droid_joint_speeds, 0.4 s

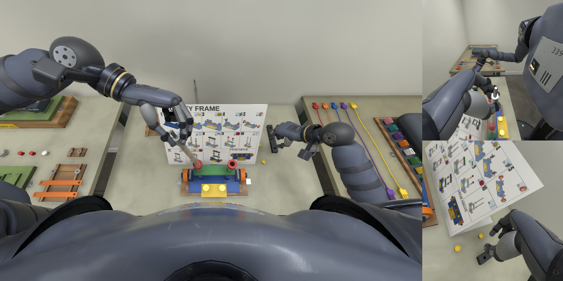R joints -15 42 6 128 56 -72 -18, 380 -271 143, 0 0 -100, 77 64 0, 9, tips 15 30 124, 15 64 125, 6 44 75, -10 40 66, -21 39 60. L joints 83 64 -76 134 137 -54 -8, 263 74 403, -57 -31 -77, -26 95 -18, 9, tips 15 -33 124, 24 -56 125, 6 -58 125, -10 -43 56, -22 -41 51. Torso joints 720. Base. Head 0 63. Camera 113 0 691, 45 0 -89, 0 -100 0

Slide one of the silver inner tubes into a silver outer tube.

[0.00, 0.00, 0.00, 0.00, 0.00, 0.00, 0.00, 0.91, 0.000, 0.000, 0.000, 0.000, 0.000, 0.000, 0.000, 0.000, 0.000, 0.000, 0.000, 0.000, 0.000, 0.000, 0.000, 0.15, -0.14, -0.12, -0.05, -0.07, -0.01, 0.18, 1.00, 0.000, 0.000, 0.000, 0.000, 0.000, 0.000, 0.000, 0.000, 0.000, 0.000, 0.000, 0.000, 0.000, 0.000, 0.000, 0.001, 0.000, 0.000, 0.000, 0.00, 0.00]
